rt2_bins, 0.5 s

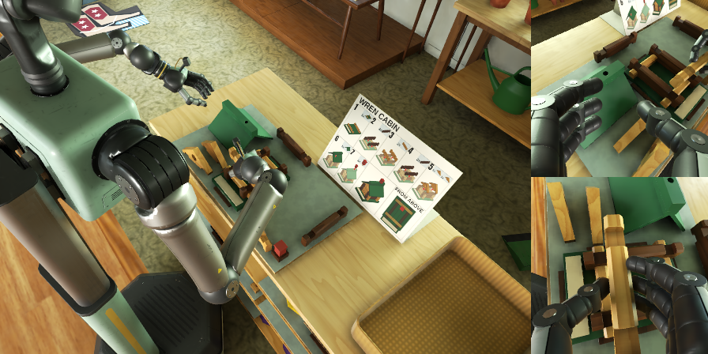R 459 -101 143, 40 56 -73, 91 -35 23, 16, tips 0 -17 144, 23 16 145, 0 17 146, -23 16 146. L 539 144 240, 42 -69 -59, -85 -52 0, 36, tips 0 28 145, 23 -26 147, 0 -26 147, -23 -26 147. Base. Camera -156 -684 1181, 48 38 -79, 64 -77 2

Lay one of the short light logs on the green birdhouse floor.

0 127 135 107 127 125 140 252 128 128 128 128 128 128 128 128 128 128 128 128 128 128 128 128 128 128 182 128 128 128 128 128 128 128 128 128 128 128 128 128 128 128
